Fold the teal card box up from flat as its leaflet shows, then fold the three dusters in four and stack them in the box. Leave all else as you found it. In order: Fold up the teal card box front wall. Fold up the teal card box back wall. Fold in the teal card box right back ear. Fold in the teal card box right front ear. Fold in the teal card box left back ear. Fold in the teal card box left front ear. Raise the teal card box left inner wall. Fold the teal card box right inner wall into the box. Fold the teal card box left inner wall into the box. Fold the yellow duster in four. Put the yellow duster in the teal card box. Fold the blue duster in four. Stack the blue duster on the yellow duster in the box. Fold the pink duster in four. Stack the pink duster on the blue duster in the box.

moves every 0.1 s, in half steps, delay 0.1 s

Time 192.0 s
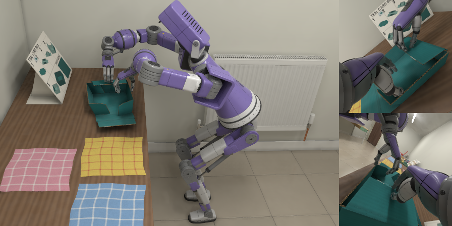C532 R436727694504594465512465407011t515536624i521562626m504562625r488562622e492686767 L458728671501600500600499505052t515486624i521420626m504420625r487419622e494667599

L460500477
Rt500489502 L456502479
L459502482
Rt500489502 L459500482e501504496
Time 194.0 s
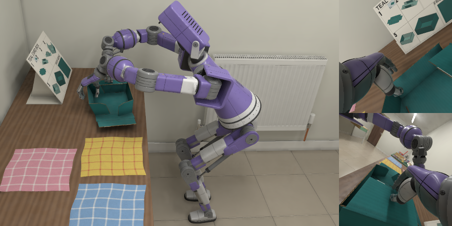C532 R436727694504594466512465407015t515531624i521562626m504562625r488562622e492687767 L414734656500600500600500509052t515486624i521420626m504419625r487419622e489678603

L497544500
L498540499
L500528500
L500516500
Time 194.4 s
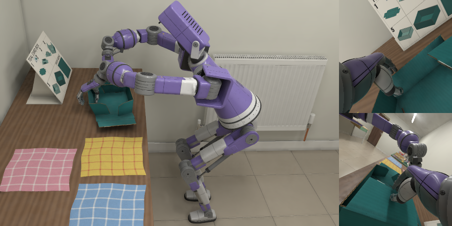C532 R436727694504594466512465407015t515532625i521562626m504562625r488562622e492687767 L413742656500600500600500509052t515486624i521420626m504419625r487419622e489683603

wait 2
Rt500493501
Lt500496500i500503500m500502500r500502500
Lt500493500i500505500m500505500r500505500
Li500505500r500505500
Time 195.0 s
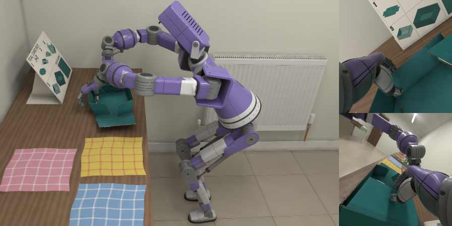C532 R436727694504594466512465407015t515532624i521562626m504562625r488562622e492687767 L413742656500600500600500509046t515483624i521423626m504422625r487421622e489683603

L502500501t500496500i500506500m500505500r500505500
Lt500496500i500506500m500505500r500505500
Rt499493501 Li500506500m500505500r500505500
Lt500496500i500506500m500505500r500505500
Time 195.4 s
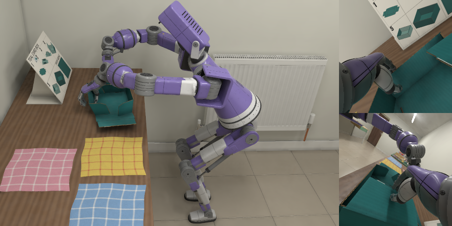C532 R436727694504594466512465407015t515532624i521562626m504562625r488562622e492687767 L414742656500600500600500509034t515478624i521430626m504428625r487428622e489683603

Lt500496500i500506500m500504500r500505500
Lt500496500i500506500m500505500r500506500
Lt500496500i500506500m500505500r500506500
Lt500496500i500506500m500505500r500506500
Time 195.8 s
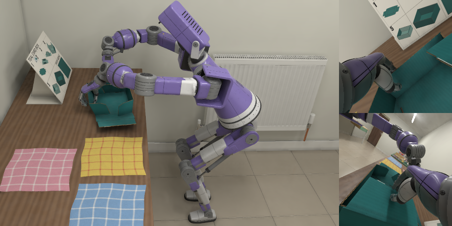C532 R436727694504594466512465407015t515532624i521562626m504562625r488562622e492687767 L414742656500600500600500509024t515474624i521437626m504433625r487434622e489683603

Lt500495500i500506500m500505500r500506500
Lt499495500i500507500m500505500r500506500
Lt499495500i500507499m500505500r500506500
Lt500495500i500506499m500505500r500506500
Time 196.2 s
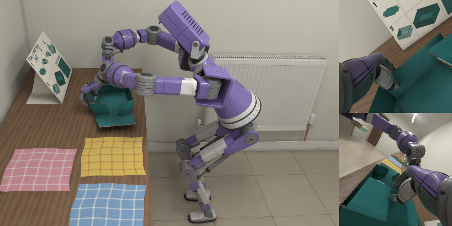C532 R436727694504594466512465407015t515532624i521562626m504562625r488562622e492687767 L414742656500600500600500509009t515467625i521446626m504441625r487443622e489683603

Lt500495500m500505500r500506500
Li500501500m500505500
Lt500500499m500505500
L500502500t501494498i500504499m500501499r500504500
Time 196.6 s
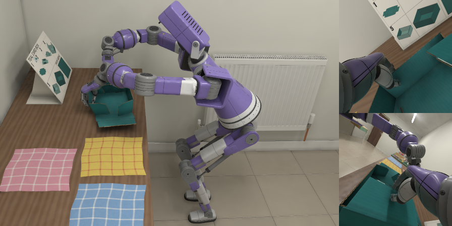C532 R436727694504594466512465407015t515532624i521562626m504562625r488562622e492687767 L414742656500600500600500509004t515465625i521447626m504447625r487448622e489683603

Lt502482494i499511496m500502498
Lt503471488i499517492m500505496
Lt504467485i498519491m500506497
Lr501505497
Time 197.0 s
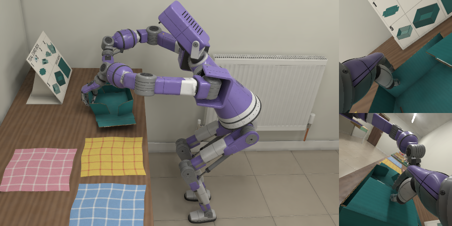C532 R436728694504594466512465407016t515531624i521562626m504562625r488562622e492687767 L414742657500600500600500509000t514462624i517449625m504449623r487451622e489683603

Rt500494502 Li502519491m501505498
R499504502 L500504500t503470485
Rt501496501 L502508501
L504510501500500503500
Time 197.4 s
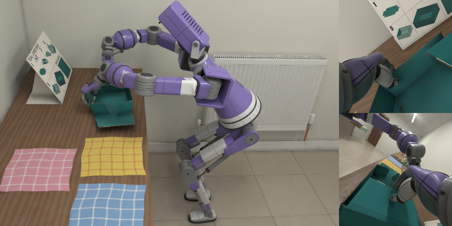C532 R436728694504594466512465407016t515530625i521562626m504562625r488562622e492687767 L414742656500600500600500509000t516461624i521448625m504449623r487452622e489683603

L506512502499500504500
Rt501497501 L509512502499500504500
L510512503499500504500t502471486m500505497r502506497
Rt501497500 L510514503499500504500
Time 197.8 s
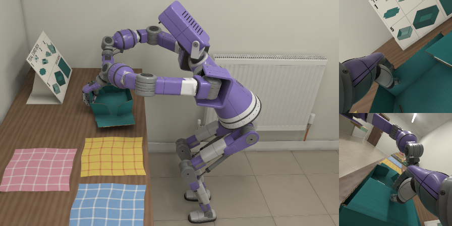C532 R436728694504594466512465407016t515531625i521562626m504562625r488562622e492687767 L415742657497600500600503509000t516461624i521448626m504449624r487451622e489683601

Rt501497500 L510514503
Rt501498500 L510514503500498503500
L510514503500498503500t501472486r501505498
L510514503499500502500
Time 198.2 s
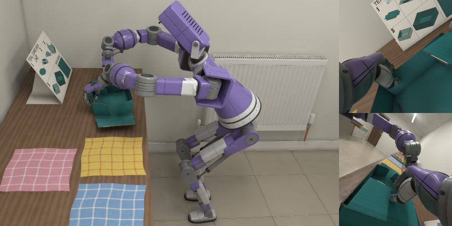C532 R436728694504594466512465407016t515531625i521562626m504562625r488562622e492687767 L416742657493600500599507510000t516461624i521448626m504449623r488451622e490683600

Rt501499500 L510514503499500502500
L510514503499500502500
L509514502499500502500
L506514502
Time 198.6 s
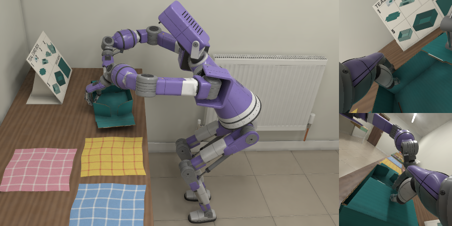C532 R436728694504594466512465407016t515531624i521562626m504562625r488562622e492687767 L418742657491600499599509510000t516460623i521448626m504449623r488451622e490682599

hold
Rt501499501
hold
Rt501497501i500503500m500503500r500503500 Lt501473487i498520490m501506497r501505497
R499504502507500500500t501490500i500508500m500508500r500508500
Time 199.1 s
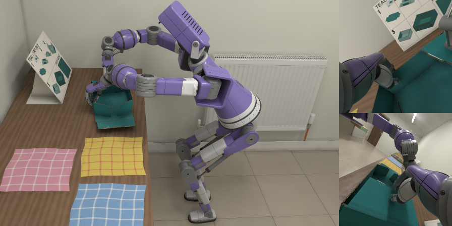C532 R436728694504594466512465407015t515531625i521562626m504562625r488562622e492687767 L418742657490600499599510510000t516460623i521448626m504449623r488451622e490682599

R499506504516498502500t501482500i500513500m500513500r500510500
R498506506520498503500t501475499i500516500m500515500r500515500
R497506508520498503500t501470498i500517500m500516500r500513501
R497506508520498503500t501468496i500517499m500518500r500518500
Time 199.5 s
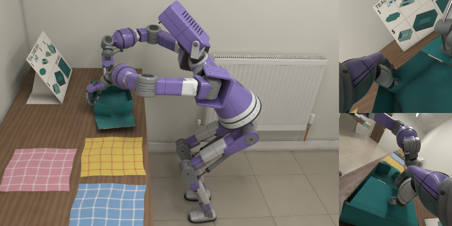C532 R436728695503597474513474404041t516519624i521575626m504575625r488574622e491684766 L418742657490600499599510510000t516460624i521448626m505449623r488451621e490682599

R497506508520498503500t501473496i500512500r500515500
R498506506520498503500t502483497
R498504506520498503500t502494499i500502500
R498502506519498502500t503501501
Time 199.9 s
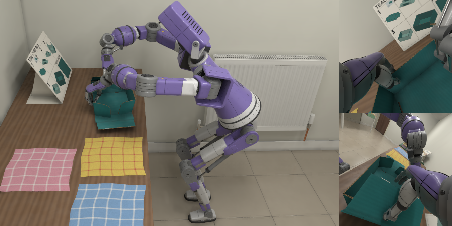C532 R436729697501599489515489402094t516483620i521592626m504592625r488593622e490680763 L418742657490600499599510510000t516460624i521448625m505449623r488451621e490682599

R497500508514498501500t501506502
R498500506509500502500t500509502 Lt500473488r500504498
R498500506504500501500t499509501
R497500508t499509501
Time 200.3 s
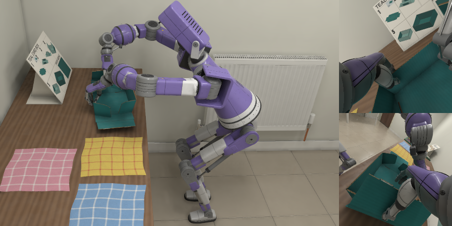C532 R435729699500600501516501401089t518488622i521593625m504593625r488594622e489677761 L418742657490600499599510510000t516461624i521448625m505449623r487451621e490682599

R497500508502498501500t499507501
R497500508t498505501
R497502508t497504500
R497502508t497503500
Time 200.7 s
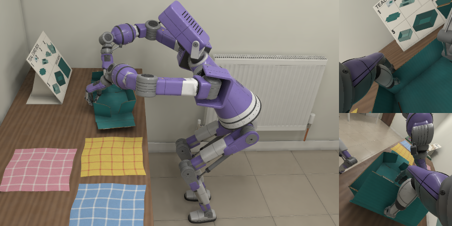C532 R435729701499600502517502401082t516496623i521593625m504593625r488594622e490677761 L418742657490600499599510510000t516461624i521448625m505449623r487451621e490682599

R498502506500498500500t498503500
R498502506
R496502505498498499500t499502501
R495504506497498498500t499502501
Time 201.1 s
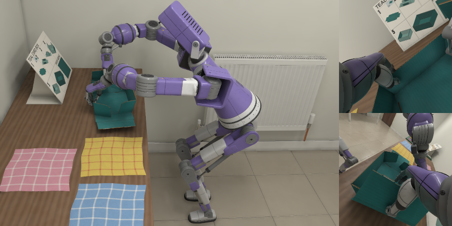C532 R435729702499600501518502402079t515499623i521593625m504593625r488594622e490677762 L418742657490600499599510510000t516461624i521448625m505449623r487451621e490682599

R495504506496498499500t499503500
R496504505496498499500t500503500
R496506502494498498500t500503500
hold
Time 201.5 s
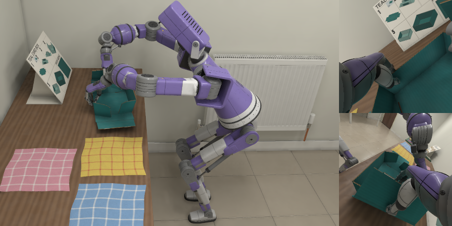C532 R434730704500600498519498402077t514501623i521593625m504593625r488594622e489679762 L418742657490600499599510510000t516461624i521448625m505449623r487451621e490682599

R498504499497500500500t500503501
hold
Rt501503501 Lt499473487i498521489r502505498
R497500500
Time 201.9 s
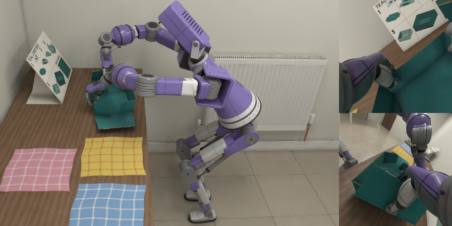C532 R434730703500600497520497402076t514502624i521593625m504593625r488594622e489679762 L418742657490600499599510510000t516461624i521448625m505449623r487451621e490682599

R496492505498500499500
R496480512494502498500
R493466522490502497500
R490458533487502498500t500501500
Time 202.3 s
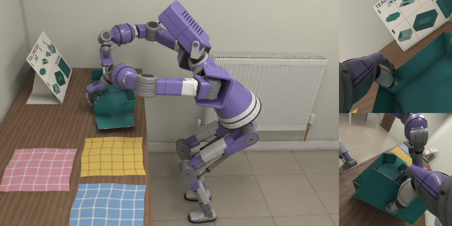C532 R433726706502600493519493402074t515504624i521593625m504593625r488594622e490679763 L418742657490600499599510510000t516461624i522448625m505449623r488451622e490682599

R490454540484504498500t500499500
R492454541482504497500t500498500
R491462546481504496500t500497500
R489472552481504496500e505520514
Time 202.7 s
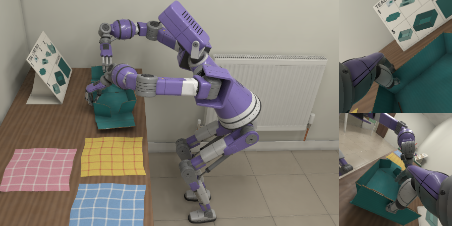C532 R431717713503598482516482403075t515502624i521593625m504593625r488594622e492679765 L418742657490600499599510510000t516461624i522448625m505449623r488451622e490682599

R488486556482504497500
R487494560485504496500
R487498560487502498500
R486500562487502498500
